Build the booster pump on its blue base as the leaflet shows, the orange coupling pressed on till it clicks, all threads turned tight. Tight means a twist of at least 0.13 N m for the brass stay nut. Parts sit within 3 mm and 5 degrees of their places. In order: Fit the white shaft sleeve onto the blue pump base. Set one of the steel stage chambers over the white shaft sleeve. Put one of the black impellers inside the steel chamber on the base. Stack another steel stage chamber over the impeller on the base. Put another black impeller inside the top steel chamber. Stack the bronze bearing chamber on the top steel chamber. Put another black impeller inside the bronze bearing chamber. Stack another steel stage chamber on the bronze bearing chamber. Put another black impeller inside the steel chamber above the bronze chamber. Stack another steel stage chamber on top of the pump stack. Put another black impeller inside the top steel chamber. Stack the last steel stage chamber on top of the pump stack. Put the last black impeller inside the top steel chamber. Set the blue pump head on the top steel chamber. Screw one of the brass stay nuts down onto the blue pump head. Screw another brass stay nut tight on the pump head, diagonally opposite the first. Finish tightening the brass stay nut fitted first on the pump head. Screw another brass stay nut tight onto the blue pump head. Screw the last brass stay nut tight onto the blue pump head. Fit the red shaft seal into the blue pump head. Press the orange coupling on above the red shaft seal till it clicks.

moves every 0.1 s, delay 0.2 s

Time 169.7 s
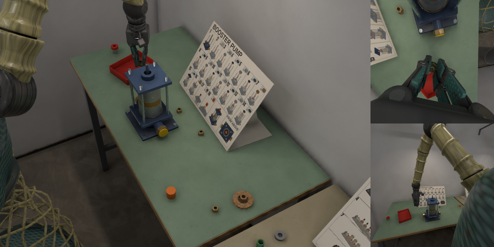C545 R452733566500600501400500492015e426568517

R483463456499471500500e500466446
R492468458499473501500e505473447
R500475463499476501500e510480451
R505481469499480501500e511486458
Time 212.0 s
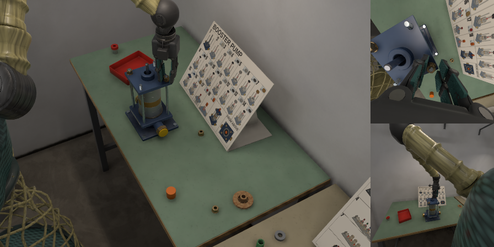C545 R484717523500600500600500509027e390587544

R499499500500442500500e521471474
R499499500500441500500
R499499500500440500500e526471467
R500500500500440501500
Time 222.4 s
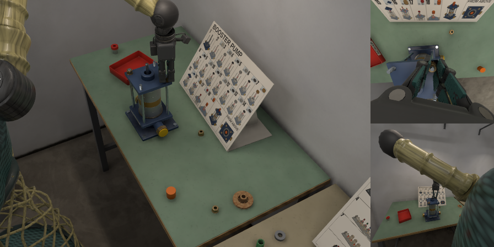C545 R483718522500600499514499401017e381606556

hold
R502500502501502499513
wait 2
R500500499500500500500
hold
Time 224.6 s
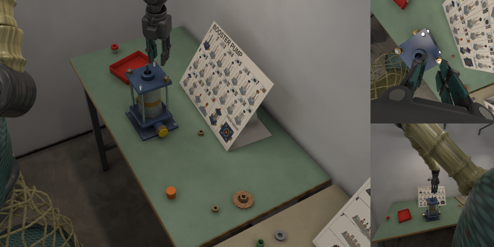C545 R477699524500600500598500480030e377573532

R490490502501461500500e503475471
R488490503500456501500
R486492504500453501500
R486495504500453500500
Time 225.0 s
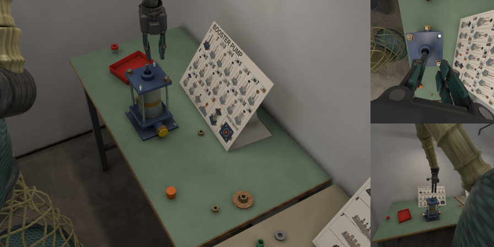C545 R473694526500600500594500535030e378561519

R485497504501454500500
R484499504500455501500e509483472
R485502504500454501500e510486476
R485504505500453500500
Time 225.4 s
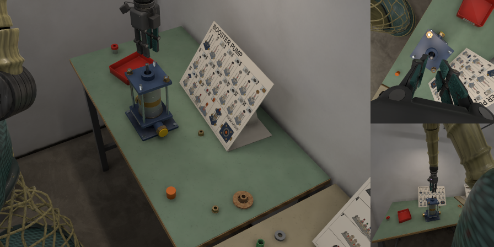C545 R467692527500600500550500587030e382552504

R487506504500453500500
R488508502500453501500
R489511502501453501500
R489514503501453501500
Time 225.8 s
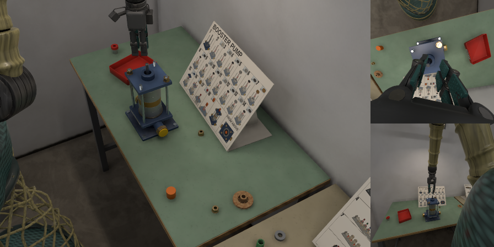C545 R460695529500600499474501596030e391546493

R490514503500453500500
R490514503500453500500
R490514503500454501500
R490514502500455501500
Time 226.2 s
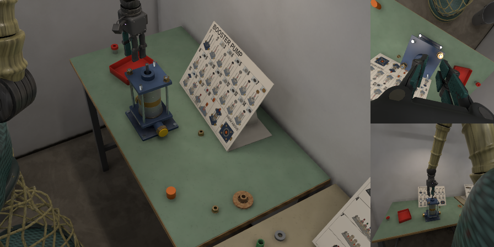C545 R457700530500600500422500563030e407544484

R491513501501459500500
R492511501501463500500
R493509502500468500500
R494510502500474500500
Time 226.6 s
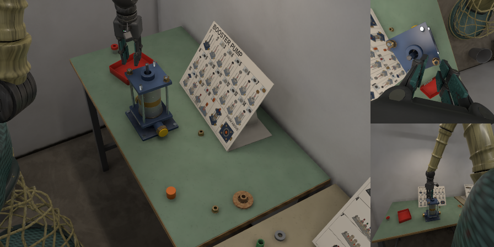C545 R453706531500600500400500504030e420546480

R496516501500483500500
R498521500500492500500
R499520500500497500500
R500515500
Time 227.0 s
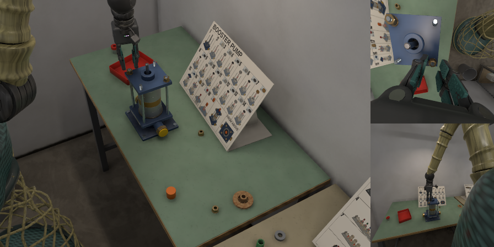C545 R451713532500600500405500470030e427549483

R499508499
R499502499
hold
hold
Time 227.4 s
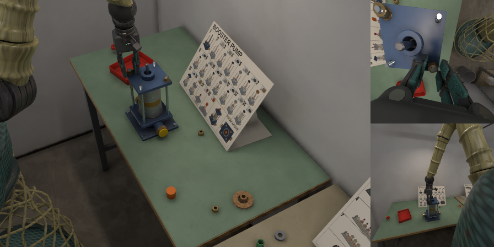C545 R451718532500600500405500469030e429551486

hold
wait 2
R500500500500500500483
hold
hold
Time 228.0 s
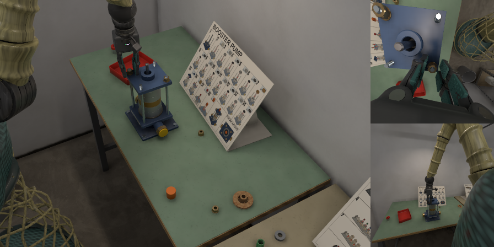C545 R451718532500600500405500469027e429551486

hold
R500499500500513500500
R500499500500536500496
R500499500500552500500
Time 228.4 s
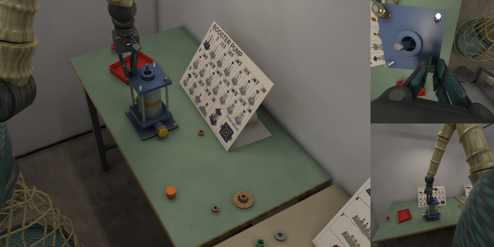C545 R451718532500600500403500476015e428551487

R500499500499557499500e466500525
R500499500499558499500
R500499500499559499500
R500499500499559499500
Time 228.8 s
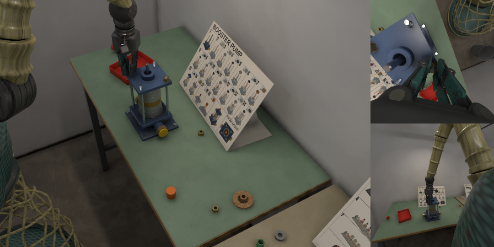C545 R451718532499600500410499543015e417551495

R500499500499558499500
R500499500499558499500e459510528
R500499500500559499500
R500499500500559499500
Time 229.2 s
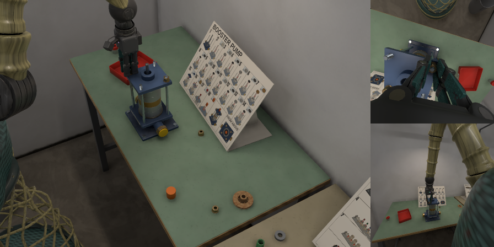C545 R451718532499600500483500599016e402553505

R500500500499559499500
R500500501499560499500
R500500501499560499500e453527535
R501500501500557499500e467521524
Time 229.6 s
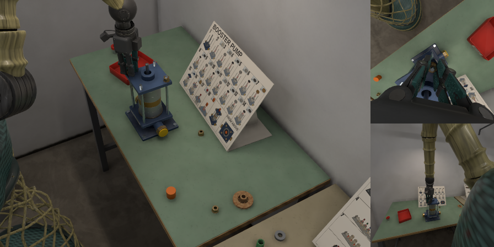C545 R451718532500600500554500584018e386560517

R501500501500553500500e481512514
R501500501500548500500e492506506
R501500501499529500500
R501500501500511499500
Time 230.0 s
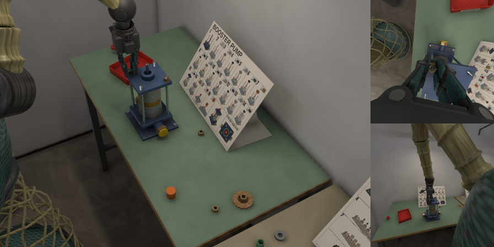C545 R451718532500600500599500513016e376566524

hold
hold
R501500501500513500500e510493493
R500500501500524500500e516489489
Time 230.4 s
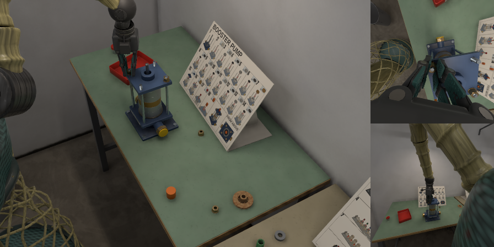C545 R451718532500600500600500503015e375567525

R501500501500518500500e512491491
hold
hold
hold
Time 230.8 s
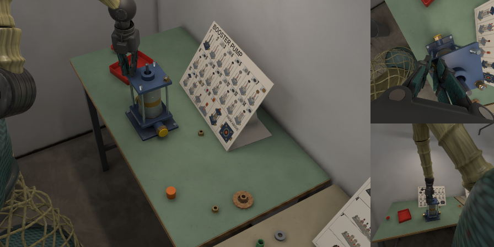C545 R451718532500600500598500480015e379564522

R500500501500514500500e500500500
R500500501500525500500e498501501
R500500501501519500500
hold
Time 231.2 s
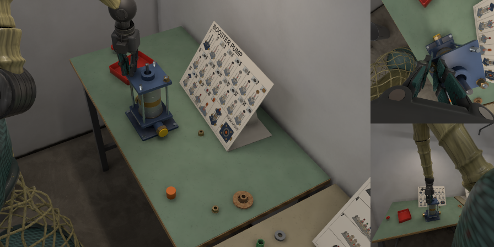C545 R451718532500600499594500467016e379564522

R501500501500503500500
hold
hold
R500500501500501499513
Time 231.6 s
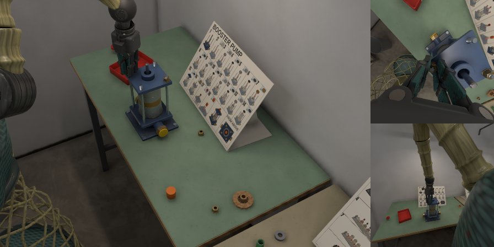C545 R451718532500600500590500457017e379564522

hold
hold
hold
R500499499
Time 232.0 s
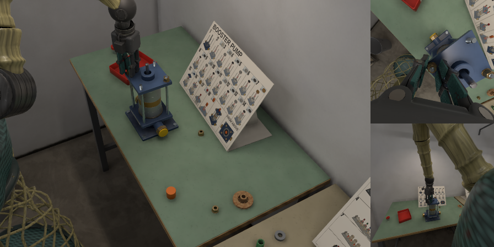C545 R451718532500600500590500456030e378565522

hold
hold
hold
R499487500e495492491
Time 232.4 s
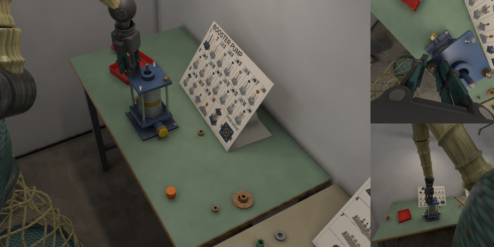C545 R451718532500600500590500456030e378565522

R501474499500499500500e495483478
R509469495500497500500e500482476
R519472492500494501500e506487482
R529474490500491501500
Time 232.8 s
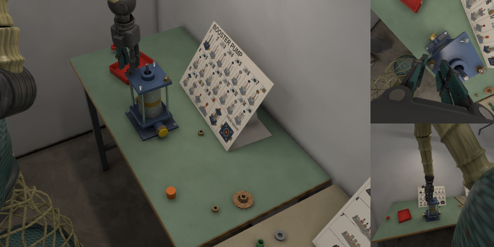C545 R452709531501600500591500458030e377559515

R534475489500489500500
R540474485500488500500e521491487
R546474482500486499500e526493489
R553482479500485500500
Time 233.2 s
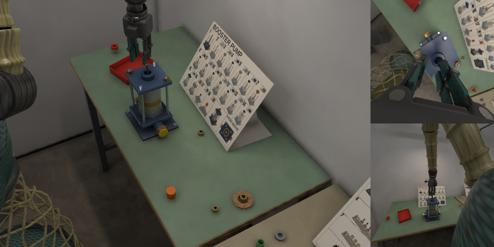C545 R467698526500600500596500472030e384554509

R558494478499484500500
R556514479499483500500
R548533482500483499500
R534549487500483499500
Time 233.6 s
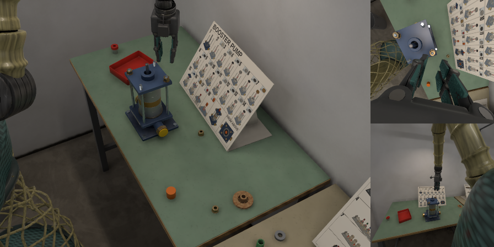C545 R490695517499600500600501495030e407553503

R524559490500484499500
R519563492500484499500
R518563493500484499500
R518563493500485499500
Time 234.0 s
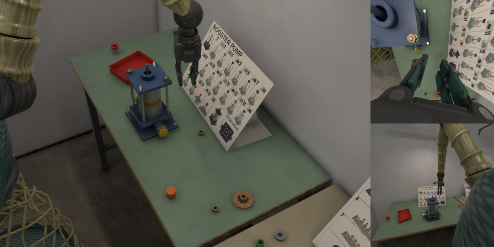C545 R503718512499600500598501520030e436561501

R518561493501485499500
R515556494501486499500
R514549494501488499500
R511541495500490499500
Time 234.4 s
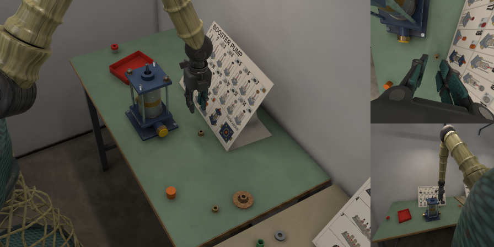C545 R512747509499600500590501543030e462577499

R508533497500492499500
R506524498500494499500
R503516498501496500500
R502508499501498500500
